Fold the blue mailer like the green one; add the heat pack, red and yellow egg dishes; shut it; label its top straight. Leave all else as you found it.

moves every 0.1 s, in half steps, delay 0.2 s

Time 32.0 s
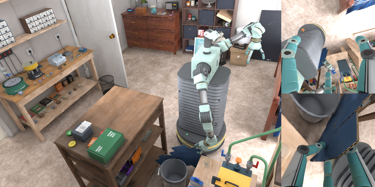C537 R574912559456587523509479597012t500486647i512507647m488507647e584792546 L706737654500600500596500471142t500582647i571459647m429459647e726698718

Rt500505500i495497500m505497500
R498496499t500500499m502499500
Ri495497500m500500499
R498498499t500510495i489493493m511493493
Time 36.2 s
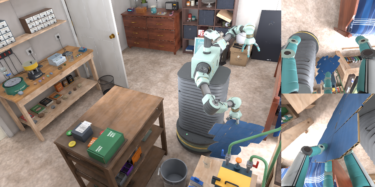C537 R656836566518598500497500600000t500491646i505504646m495504645e588755532 L727756713513599491599487502142t500582647i571459647m429459647e708727779

R531394497498478499500
R522392498498476499500 L496496499
R516386497496472499500
R513384499496470499500
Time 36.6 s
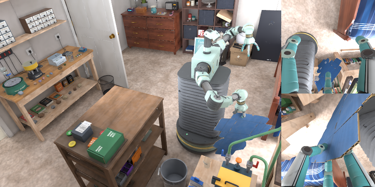C537 R664815565518598502483501599000t500491646i505504646m495504645e593742531 L729758718514599491599486505142t500582647i571459647m429459647e704731784

R513382500496468499500
R515382501496468499500
R513382500496468499500e509432510
R513382500496470499500
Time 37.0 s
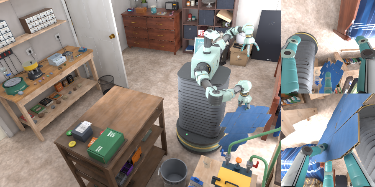C537 R667793565518598503463504593000t500491646i505504646m495504645e593731531 L729758718514599491599486505142t500582647i571459647m429459647e704731784

R513384500496470499500
R512384502496468499500
R510384502497468497500
R508386501495468496500
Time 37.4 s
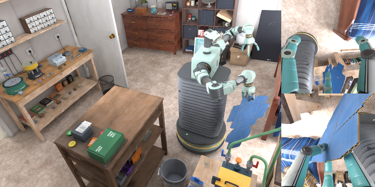C537 R670771565519598504445507583000t500491646i505504646m495504645e595719534 L729758718514599491599486505142t500582647i571459647m429459647e704732784

R508386503495470496500
R505388504496470494500
R505390504496470494500
R502392505496468492500
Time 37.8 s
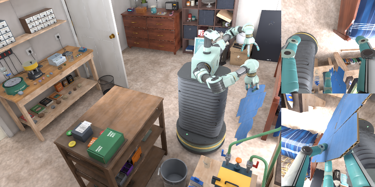C537 R672750566520598506430510571000t500491646i505504646m495504645e596708537 L729758718514599491599486505142t500582647i571459647m429459647e704731784

R502392505496468492500
R500392504496470492500
R500392504496470492500
R500392506495470492500
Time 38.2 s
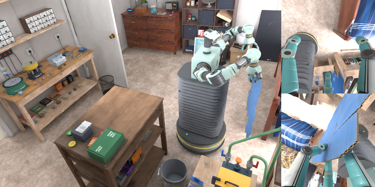C537 R672732567523597508419515556000t500491646i505504646m495504645e596701540 L729758718514599491599486505142t500582647i571459647m429459647e704731784

R500394506495470492500
R500394506495470492500
R500394504495470492500
R500394504495470492500
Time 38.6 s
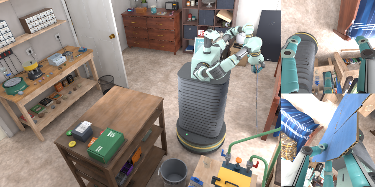C537 R673712568526596510410521539000t500491646i505504646m495504645e598691546 L729758718514599491599486505142t500582647i571459647m429459647e704731784

R500408504495474492500
R500426504495480492500
R499456502498488495500
hold
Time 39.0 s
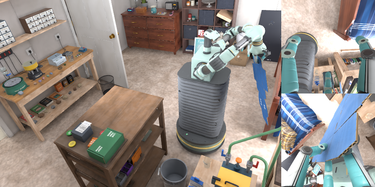C537 R674692569530595512406527520000t500491646i505504646m495504645e600678557 L729758718514599491599486505142t500582647i571459647m429459647e704731784

R496496499
R496500499498500499500
R496498500
hold
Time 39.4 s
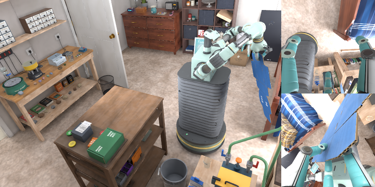C537 R674690569530595512406528518000t500491646i505504646m495504645e601677558 L729758718514599491599486505142t500582647i571459647m429459647e704731784

hold
hold
R496500499 L496496499
R495500496
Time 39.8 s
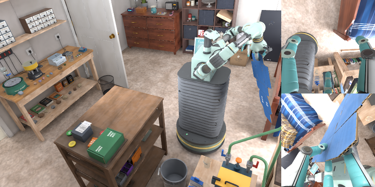C537 R674690569530595512406528518000t500491646i505504646m495504645e601677558 L729758718514599491599486505142t500582647i571459647m429459647e704731784

hold
L498496499
L498496499
R497496501
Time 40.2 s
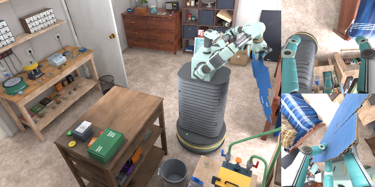C537 R674690568530595512406528518000t500491646i505504646m495504645e600677558 L729758718514599491599486505142t500582647i571459647m429459647e704731784

R497492501 L498494499
R497482501e502482505 L498482499e501484498
R496466500e500466504 L497466501e501468498
R496450500e502452505 L496448500e501454498
